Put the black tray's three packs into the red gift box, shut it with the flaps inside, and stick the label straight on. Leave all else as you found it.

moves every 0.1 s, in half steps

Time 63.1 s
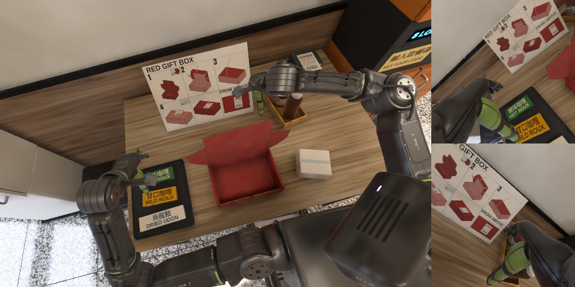C564 R521645360500600500481500598096t515488623i521606624m504606625r487607622l472604602e601614333 L428645298501600501519500402096t515512623i521394624m504394625r487393622l472396602e432651221

R503498499 L503498499
R503494499 L503494499
R503486499e496488499 L503484499e501488498
R501474498e497474501 L503472499e501476498
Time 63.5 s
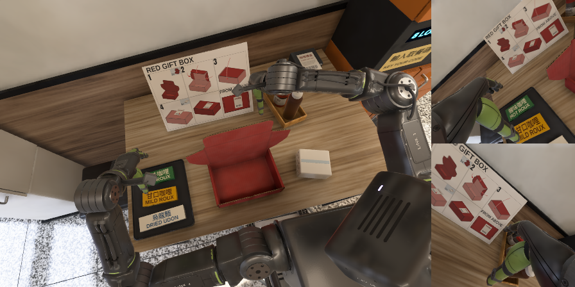C564 R521644360501600500481500598096t515488623i521606624m504606625r487607622l472604602e601614333 L428644298501600501519500402096t515512623i521394624m504394625r487393622l472396602e432650222

R503462499e497462501 L503462499e501464498
R503454499e497456498 L503454499e500458500
R503446499e495452497 L503444499e499452504
R503446499e495452497 L501444498e499452504
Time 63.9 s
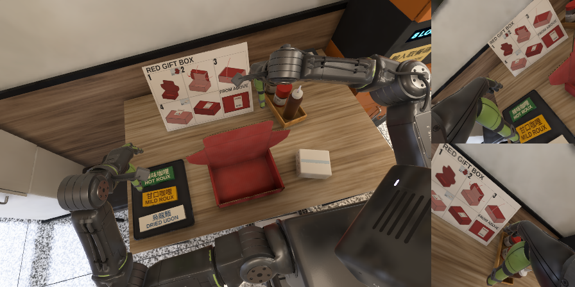C564 R521632360501600500481500598096t515488623i521606624m504606625r487607622l472604602e601604333 L428632298501600501519501402096t515512623i521394624m504394625r487393622l472396602e432641222

R503452499e497456498 L501452498e500458500
R503460499e497462501 L503462499e501462498
R503458499e496460499 L503458499e501460498
R503458499e496458499 L503456499e501460498
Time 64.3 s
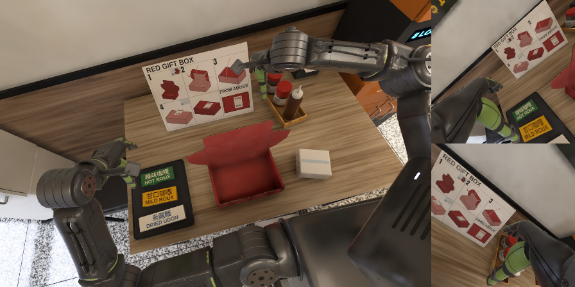C564 R521623360501600500481500598096t515488623i521606624m504606625r487607622l472604602e601595333 L428623298501600501519501402096t515512623i521394624m504394625r487393622l472396602e432631222

R501458498e496458499 L503458499e501460498
R501456498e496456499 L503454499e500458500
R503454499e497456498 L501452498e500456500
R503458499e498460499 L501458498e501462498
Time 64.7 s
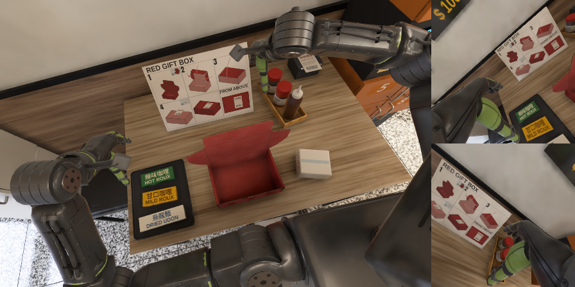C564 R521614360501600500481500598096t515488623i521606624m504606625r487607622l472604602e601586333 L428614298501600501519500402096t515512623i521394624m504394625r487393622l472396602e432622222

R504456498e497460501 L503458499e500462500
R504456498e497458501 L503456499e501458498
R503456499e498456499 L504454498e501458498
R503462499e497458501 L504460498e501462496
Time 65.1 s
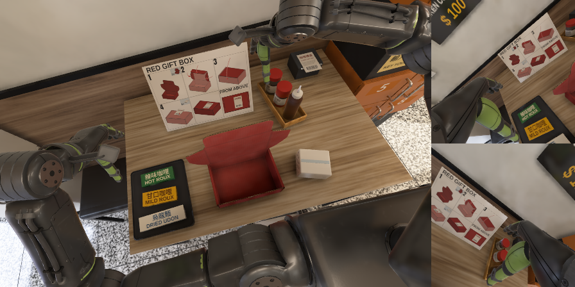C564 R521605360501600500481500598096t515488623i521606624m504606625r487607622l472604602e601576333 L428605298501600501519500402096t515512623i521394624m504394625r487393622l472396602e432613222

R502472497e499466502 L504470498e503468492
R502484497e497480501 L501484498e502482494
hold
hold
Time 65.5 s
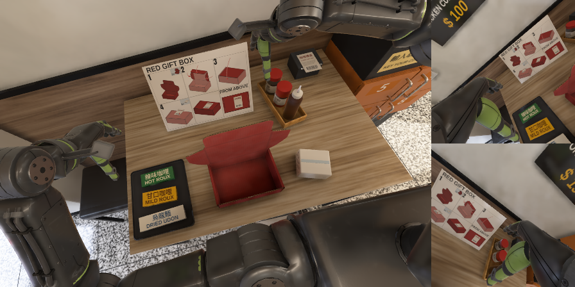C564 R521603360501600500481500598096t515488623i521606624m504606625r487607622l472604602e601572333 L428603298501600500519500402096t515512623i521394624m504394625r487393622l472396602e432608221

hold
hold
hold
L504496498 B498501500
B491505501
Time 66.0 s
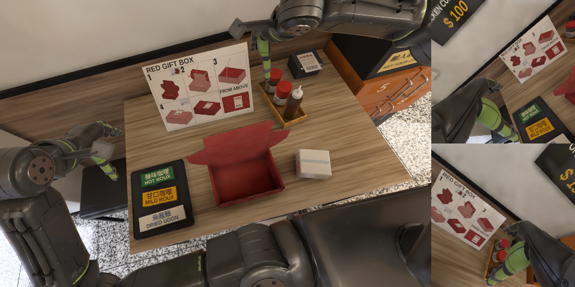C564 R521603360501600500481500598096t515488623i521606624m504606625r487607622l472604602e601572333 L428603298501600500519500402096t515512623i521394624m504394625r487393622l472396602e432608221

B481511501
B472517502
B463522503
B456526504
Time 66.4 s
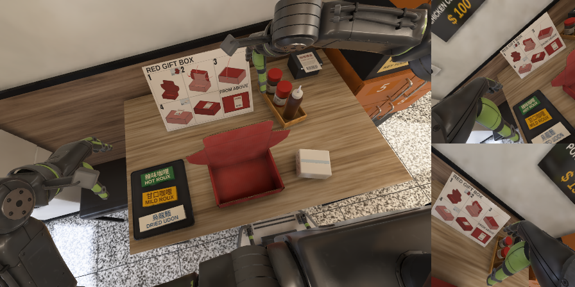C564 R515602347500600500480500598096t515488623i521606624m504606625r487607622l472604602e596571320 L423603285501600500519500402096t515512623i521394624m504394625r487393622l472396602e428609207

B450529504
B445532504
B444533504
B443534504
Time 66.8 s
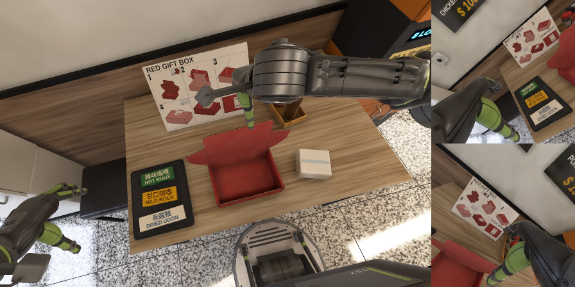C564 R505602321501600500479500598096t515488623i521606624m504606625r487607622l472604602e586572296 L414602257501600501520500402096t515512623i521394624m504394625r487393622l472396602e419609181

B445532504
B447531504
B453528503
B459524503
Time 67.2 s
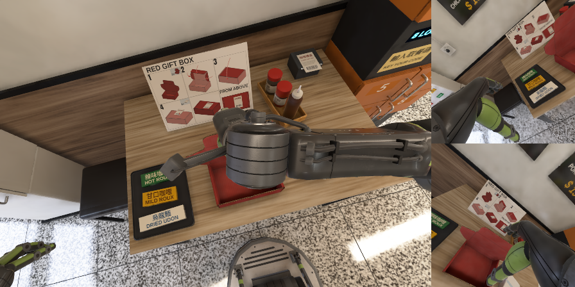C564 R495602294501600500478500598096t515488623i521606624m504606625r487607622l472604602e577572271 L404602230501600501522501402096t515512623i521394624m504394625r487393622l472396602e411608154

B467519503
B475515502
B485509501
hold
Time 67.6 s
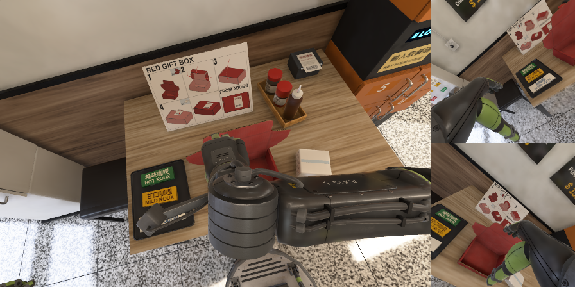C564 R491602281501600500478500597096t515488623i521606624m504606625r487607622l472604602e573572259 L400602216501600501522501402096t515512623i521394624m504394625r487393622l472396602e407608141

hold
hold
hold
hold
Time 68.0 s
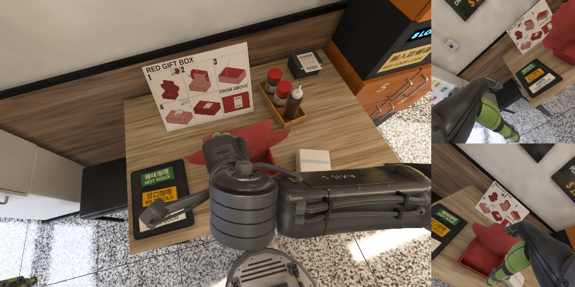C564 R491603283500600499478501597096t515488623i521606624m504606625r487607622l472604602e572572259 L401602218500600500522500402096t515512623i521394624m504394625r487393622l472396602e407608141

hold
hold
R504498501
hold
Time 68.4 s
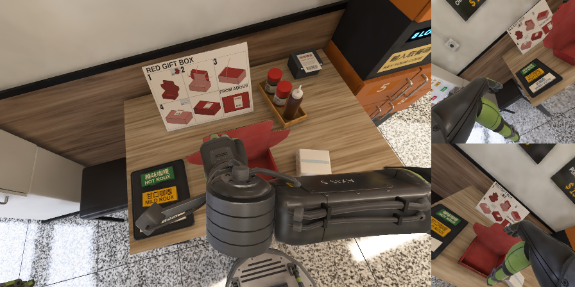C564 R490602282501600500477500597096t515488623i521606624m504606625r487607622l472604602e572572259 L400602217501600501522501403096t515512623i521394624m504394625r487393622l472396602e407608141

hold
R527506503502500501500t500501500i500499500r500498500l500499501 L511520512t500498500i500501500r500501500l500501500
R553514507506500502500t500506502i500497501m500498500r500494500l500496502 L519544529t500494502i500503501m500502500r500504500l500502501
R578522513508500503500t500504501i500497501m500495500r500496500l500497502 L529564546i500504501m500504500r500503500
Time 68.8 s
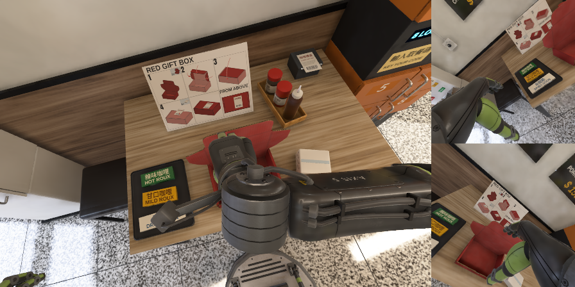C564 R496604283500600502478498597096t515490624i521604625m504606625r488604622l472603603e578573260 L402608221501600500522500403096t515510624i521396625m504394625r487395622l472397603e407609140

R594528517509500501500t500508501i500492501m500495500r500495500l500495503 L537576556t500497501i500504501m500505500r500504500l500502501
R605532520509500501500t500505500i500494500m500495500r500495500l500499500e603522509 L540588563500498500500t500496501i500503501m500499500l500502501
R606534518509500501500t500504500i500496500m500495500r500495500l500497501e605524501 L537590563t500490501i500505501m500500501r500504500l500503502
R605534520509500501500t500504500i500496500m500495500r500495500e605530494 L538590562t500499500i500501500m500501500e495496518
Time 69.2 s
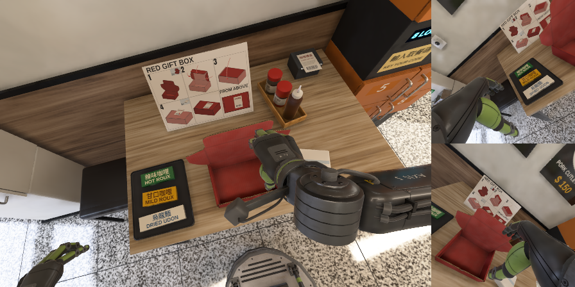C564 R517611288498600509477491597086t515497624i521597625m504599625r488597622l472599605e600578263 L409626234501600499523499403089t515503625i521401626m504396626r488399622l472399604e407609141

R605534520511500502500t500504500i500495500m500490500r500495500l501492504e607534485 L538590562t500495501i500503501m500505500r500504500l500504502e493490529
R605532520511500502500t500505500m500495500r500495500 L539588564t500502499i500502499e490474537
R608532519509500501500t500510500i500491500m500491500r500495500l501490503 L539590564502498501500t500500499i500502499m500505500r500504500l500503501
R608534519509500501500t500504500i500496500m500495500r500495500l500497501 L539590564m500505500r500503500l500501500
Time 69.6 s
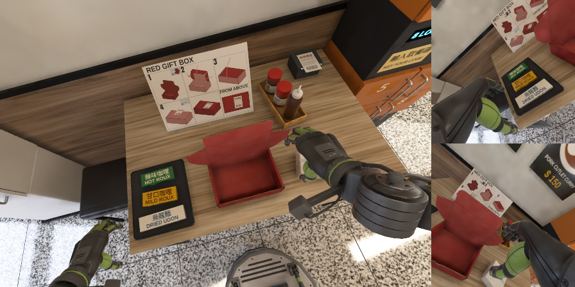C564 R537618293497599516477484596074t515502625i521592625m504592625r488592622l473592608e624586258 L416644246500600499524499403083t515500626i521405626m504401625r488403622l472403606e405603150

R608534519511502502500t500509500i500491500m500490500r500490500l500496500 L539590564503498499500t500499499i500503499m500505500r500504500l500503501
R605532520511502502500t500504500i500498500m500499500r500493500l499498499 L535588562t500497500i500504500m500505500r500503500e505420604
R605532520511500502500t500510500i500495500m500498500r500495500l499498499 L533584558502498501500t500496501m500501500r500503500l501503502e515414618
R605534520509500504500t500503500i500495500m500495500r500495500l499496499 L523570552t500488501i500506501m500503500r500502500e522432611
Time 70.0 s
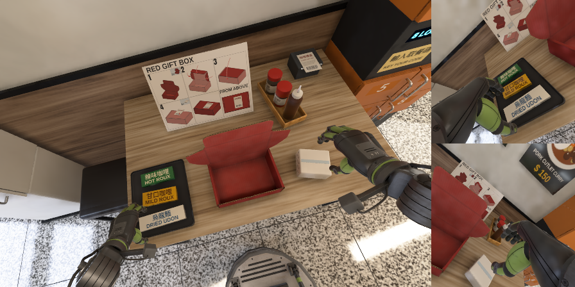C564 R562626298495597524478475594057t515512625i521583626m504585625r488583622l473583610e645595244 L424665262500600500525500403076t515499625i521408625m504407625r488408621l472406607e405589171

R608534519509500504500t500508500i500490500m500489500r500490500l500494499 L522556536500498500500t500497500i500503500m500501500e524466590
R603532519511500502500t500503500i500495500m500489500r500495500l500496500 L511528519t500491500i500506501m500503500e514486548
R595528516511500502500t500504500i500494500m500495500r500495500l500496500 Lt499505499i500498500m500500499
R579524512509500501500t500504500i500494500m500495500r500495500l500495500 Lm500501500
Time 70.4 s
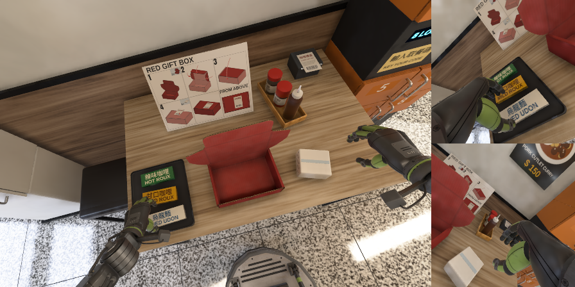C564 R582633303493595530479469593042t515518625i521576626m504574625r488575622l473578609e660601226 L427673267500600499526500403065t515491625i521413626m504409625r488409621l473408608e408585183

R559518508 Li500497499
R532510507t500505500l500496500
R511502502502502501500t500505499i500497499
Rt500502500i500500499l500499500
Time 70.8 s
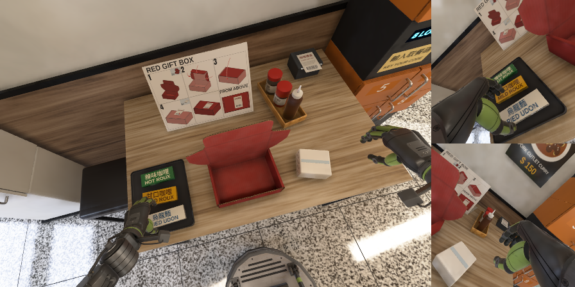C564 R592636305492594533479466592031t515523624i521569625m504570625r488570622l472572609e663603219 L427673267500600500526500403072t515497624i521410625m504410625r488409621l473408608e408585183

R499496497500500500500i500501500
R499498497
hold
hold
hold
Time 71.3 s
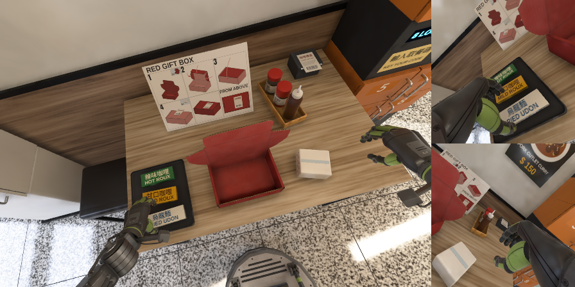C564 R592636305492594533479466592032t515523625i521570625m504570625r488570622l472572609e663603219 L427673267500600500526500403072t515497624i521410625m504410625r488409621l473408608e408585183

R499496497
L501496496
hold
hold
hold
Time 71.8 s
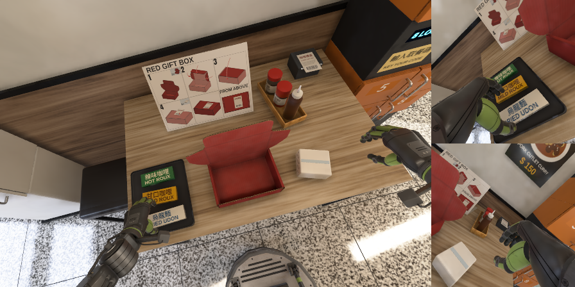C564 R592636305492594533479466592032t515523625i521570625m504570625r488570622l472572609e663603219 L427673267500600500526500403072t515497624i521410625m504410625r488409621l473408608e408585182

L500526500e506502521
L498556499e508506534
L497570498e510518543
L497570498500498500500e510524543
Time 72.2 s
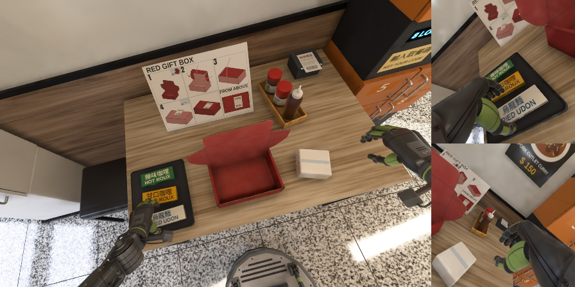C564 R592636305492594533479466592032t515523625i521570625m504570625r488570622l472572609e663603219 L426683267500600500526500403072t515497624i521410625m504410625r488409621l473408608e410586189

L498560499e515514546
L501546498e523498552
L501524498e520488538
hold
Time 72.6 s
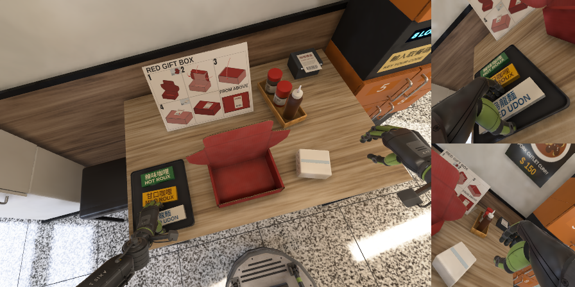C564 R592636305492594533479466592032t515523625i521570625m504570625r488570622l472572609e663603219 L426694268500600500526500403072t515496624i521410625m504410625r488409621l473408608e414587199

hold
Lt500495500i500506500m500505500r500505500l500507501
hold
Li500506500m500505500r500505500l500506501
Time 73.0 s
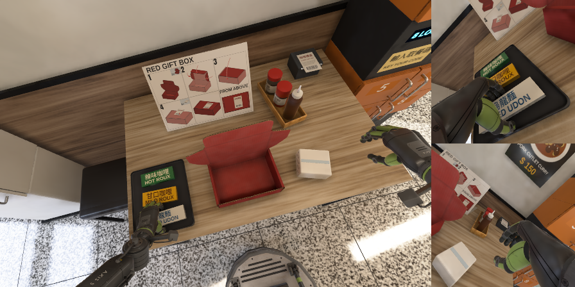C564 R592636305492594533479466592032t515523625i521570625m504570625r488570622l472572609e663603219 L426694267500600500526500404067t515494624i521413625m504412625r488411621l473412609e414587199

Lt500496500i500506500m500505500r500505500l500505500
Lt500496500i500505500m500505500r500505500l500505500
L499498497t500496500i500505500m500505500r500505500
Lt500496500i500505500m500505500r500505500l500504500
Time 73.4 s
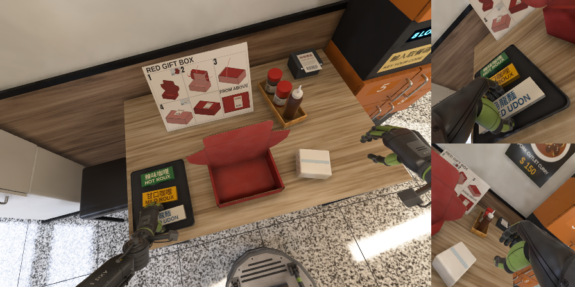C564 R592636305492594533479466592032t515523625i521570625m504570625r488570622l472572609e663603219 L426694267500600500526500404054t515489624i521420625m504419626r488418622l473420609e414587199

Lt500496500i500500501m500505500r500505500l500504500
Lt500496500i500498500m500505500r500505500l500504500
Lt500497500i500502500m500501500r500506500l500503500
Lt501488499i500508499m500503499r500501500
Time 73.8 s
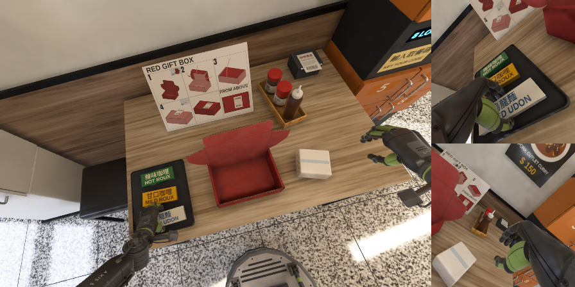C564 R592636305492594533479466592032t515523625i521570625m504570625r488570622l472572609e663603219 L426694267500600500526500404050t515487625i521421626m504423626r488423622l473424609e414587199

Lt501480497i500511499m500504499r500502500
Lt501477496i500510498m500505498r500503499
Lt501477496i500512498m500508498l500503500
Li500513498
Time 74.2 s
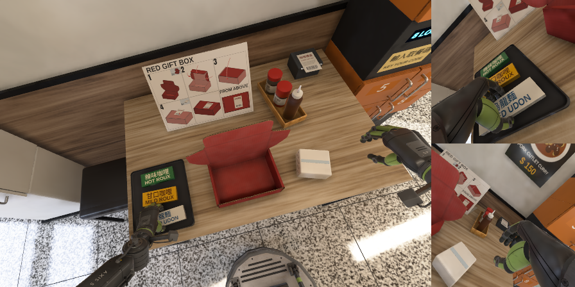C564 R592636305492594533479466592032t515523625i521570625m504570625r488570622l472572609e663603219 L426694267500600500526500404047t515485624i521423625m504423625r488423622l473425609e414587199

hold
hold
L501474498
L502450497
L512430489
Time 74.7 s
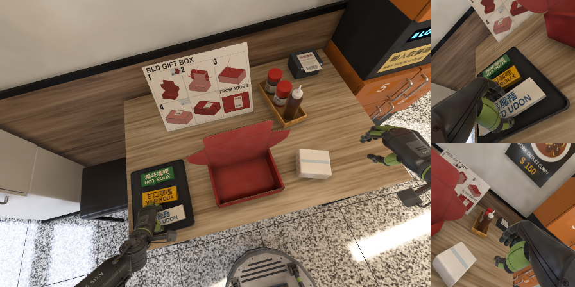C564 R592636305492594533479466592032t515523625i521570625m504570625r488570622l472572609e663603219 L426690267500600500526500404047t515485625i521424625m504424625r488424621l473428609e414582197

L523422477500502500500
L535420458e514428464
L547424445498504499500e515430457
L551426438e516434451
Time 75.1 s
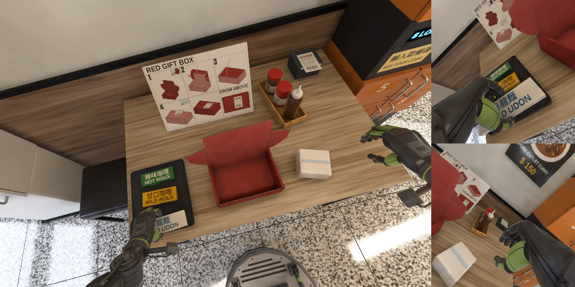C564 R592636305492594533479466592032t515523625i521570625m504570625r488570622l472572609e663603219 L433672259500600500525500403047t515485625i521424625m504424625r488424621l473428609e416568189

L552426436500502500500e523434448
L551430438500504500500t500477496i499512498r500502500e527436448
L549434441e522450442
L539444452e518462447
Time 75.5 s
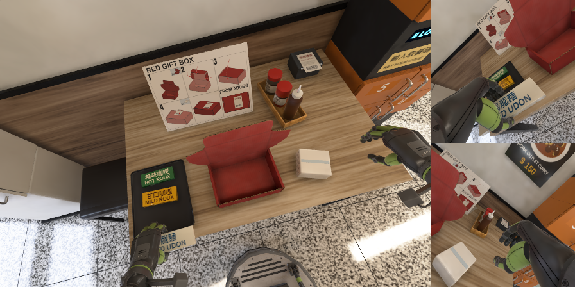C564 R592636305492594533479466592032t515523625i521570625m504570625r488570622l472572609e663602219 L444657246500600501523501403047t515485625i521424625m504424625r487423621l473428609e420556176

L529458464497502501500e513474458
L516478480e510486478
L504492493e504494493
Le503496499
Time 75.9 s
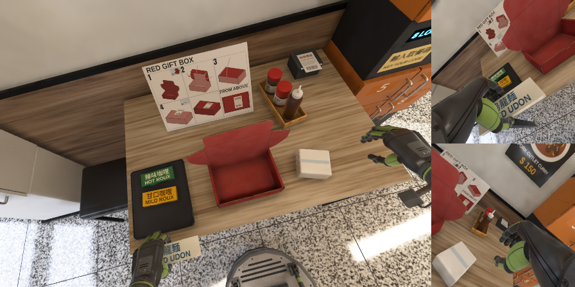C564 R592636305492594533479466592032t515523625i521570625m504570625r488570622l472572609e663603219 L448652241499600500523500403047t515485625i521424625m504424625r487423622l473428609e422553170

hold
hold
Lt499477495r501503500
hold
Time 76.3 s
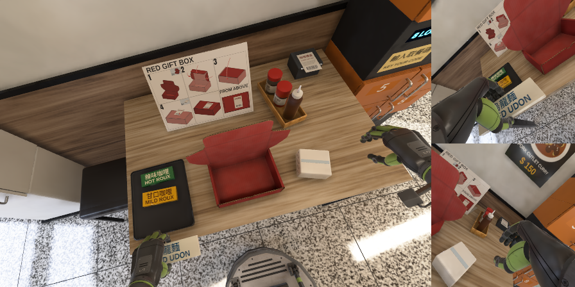C564 R592636305492594533479466592032t515523625i521570625m504570625r488570622l472572609e663603219 L448652241499600500523500403047t515485624i521424625m504423625r488423622l473428609e422552170

L494496498501498498500
L483494501501494498500
L470490502500490500500e500498486
L457488500499484502500e496504478
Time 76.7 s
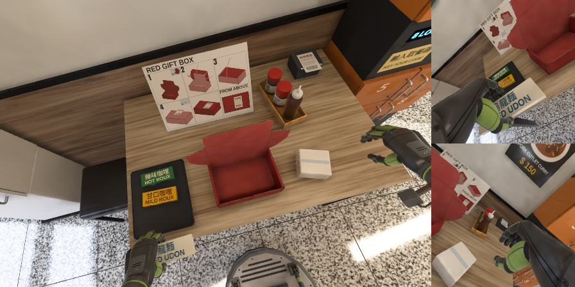C564 R592636305492594533479466592032t515523625i521570625m504570625r488570622l472572609e663603219 L443651242500600500528500404047t514485624i521424625m504423625r488423622l473428609e422552168

L445486499500478500500e486514467
L445492497500478500500e478528464
L452496497502480501500e472540467
L462502496502482501500e468550469
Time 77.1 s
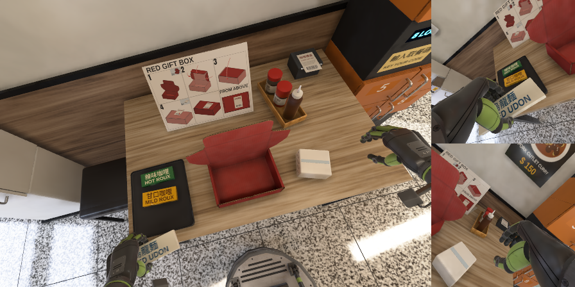C564 R592636305492594533479466592032t515523625i521570625m504570625r488570622l472572609e663603219 L432649241500600501543501410047t514485624i521424625m504423625r488423622l473428609e418558161

L471502497500486500500e466558472
L479506496499488502500e465568474
L484506499499490502500e466576479
L487508498500490500500e468584479
